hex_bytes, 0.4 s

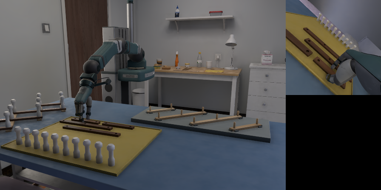R -248 326 993, 5 100 -3, -35 -1 -94, 11, tips 15 29 124, 15 66 125, 6 43 70. Base. Camera 1127, 0 22 98, 100 1 0

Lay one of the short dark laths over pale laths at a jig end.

7FF7FF7D9800800800F3980281F7F47FF7D67F68018067E1800800800
